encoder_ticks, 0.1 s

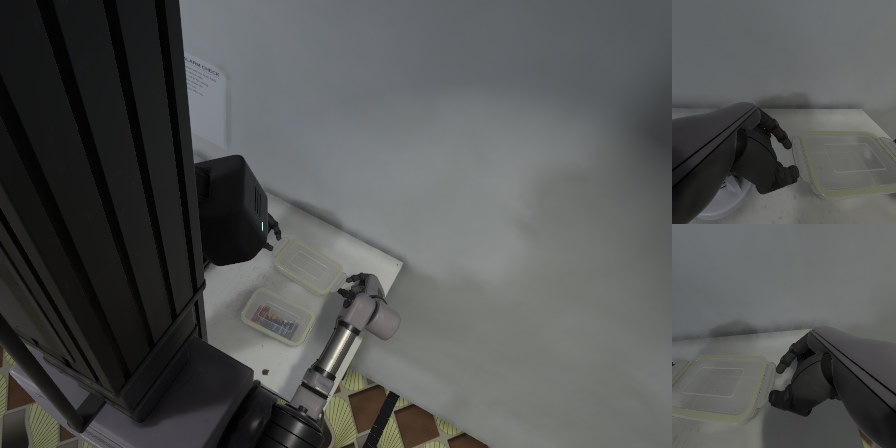R joints 12 -3 97 24 -68 28, 570 -141 67, 6 68 -73, 97 -20 -12, 14, tips 16 26 125, 22 66 126, 5 44 74, -11 40 66, -27 38 60. L joints 17 -7 91 24 -70 22, 583 98 67, -3 -68 -73, -99 -9 13, 13, tips 16 -27 124, 22 -67 126, 5 -43 74, -11 -40 66, -27 -38 60. Torso joints 611. Base. Camera -171 -275 1406, 55 16 -82, 46 -88 14
2189,2016,3151,2325,1274,2366,14,16,26,125,22,66,126,5,44,74,-11,40,66,-27,38,60,2244,1968,3082,2322,1248,2299,13,16,-27,124,22,-67,126,5,-43,74,-11,-40,66,-27,-38,60,611,0,0,2048

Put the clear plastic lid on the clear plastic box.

2189,2023,3151,2330,1274,2368,13,18,26,125,22,65,126,5,44,75,-11,40,67,-27,38,60,2243,1973,3086,2325,1246,2300,14,17,-26,124,22,-66,126,5,-43,74,-11,-40,67,-27,-38,60,611,0,0,2048
